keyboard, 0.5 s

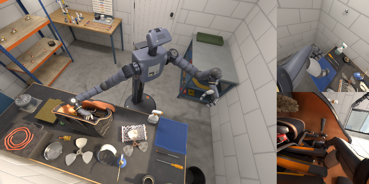R -382 984 298, 8 52 -85, 100 -3 7, 33, tips 16 23 124, 24 70 126, 7 71 126, -10 43 56, -22 42 51. L 522 711 388, -62 65 -44, -70 -22 68, 49, tips 15 -15 124, 21 -79 125, 4 -79 126, -12 -80 122, -27 -82 109. Base. Camera 1250, 4 84 54, 100 -5 0

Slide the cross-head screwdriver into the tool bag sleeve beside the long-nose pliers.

R> z5 thumb 0 -2 0 index 0 1 0 middle 0 1 0 ring 0 -2 4 little -1 -1 4
